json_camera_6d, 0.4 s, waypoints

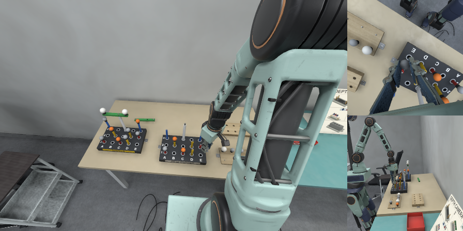R 175 169 700, 1 68 74, -76 48 -43, 22. Base. Camera 758, 0 -67 -74
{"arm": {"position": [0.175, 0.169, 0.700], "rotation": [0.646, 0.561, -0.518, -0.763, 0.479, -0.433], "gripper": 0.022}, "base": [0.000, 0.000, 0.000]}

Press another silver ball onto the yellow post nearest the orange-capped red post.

{"arm": {"position": [0.112, 0.159, 0.699], "rotation": [0.647, 0.563, -0.514, -0.763, 0.476, -0.438], "gripper": 0.000}, "base": [0.000, 0.000, 0.000]}
